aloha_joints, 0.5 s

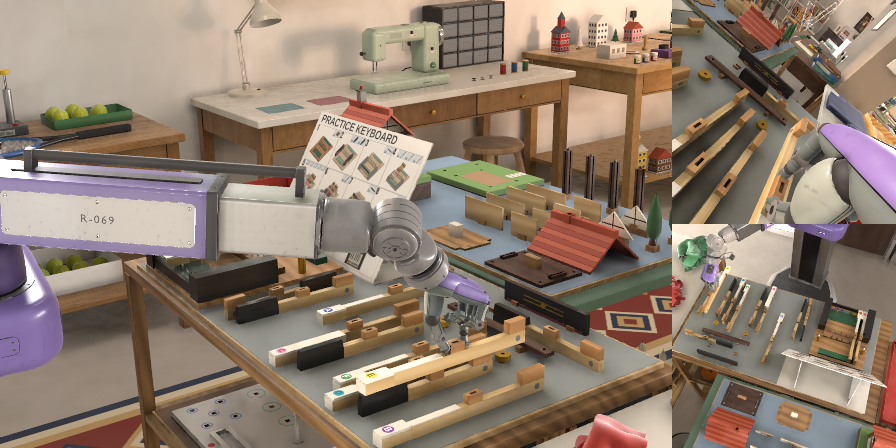R joints 29 85 110 25 -56 -44, 671 -262 110, 0 0 -100, 99 10 0, 3, tips 15 33 122, 15 69 123, 7 32 70, -8 29 64, -17 31 57. Torso joints 687. Base. Camera -21 -1326 714, 41 86 -31, 90 -44 -4
[0.514, 1.477, 0.110, 0.433, -0.977, -0.771, 0.03, 0.015, 0.033, 0.122, 0.015, 0.069, 0.123, 0.007, 0.032, 0.070, -0.008, 0.029, 0.064, -0.017, 0.031, 0.057, 0.687, 0.000, 0.000, 0.000]

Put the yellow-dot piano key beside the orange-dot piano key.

[0.430, 1.523, 0.078, 0.376, -0.985, -0.657, 0.00, 0.016, 0.045, 0.118, 0.017, 0.056, 0.121, 0.007, 0.033, 0.069, -0.009, 0.029, 0.062, -0.016, 0.031, 0.057, 0.687, 0.000, 0.000, 0.000]
